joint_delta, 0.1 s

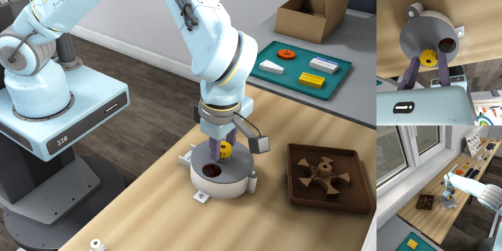R joints -27 46 -48 85 15 77 134, 630 -8 78, 0 0 -100, -7 -100 0, 40. Torso joints 362. Camera 857 -409 518, -45 62 -64, 81 59 0

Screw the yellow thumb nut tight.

R546483584477444481284500
